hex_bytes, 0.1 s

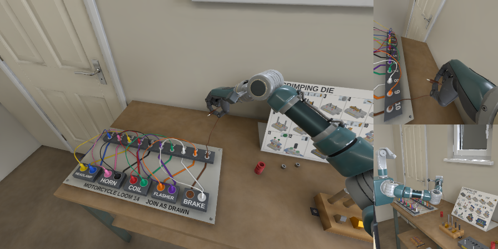R 98 393 475, -20 98 8, -59 -18 79, 0, tips 18 35 106, 19 54 108, 6 46 62, -10 43 56, -22 42 51. Base. Camera 1431, 0 69 72, 100 0 0

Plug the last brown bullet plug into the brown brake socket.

85080971C7CA77E73DFF6800800800800800800800800800800800800800800800800800800
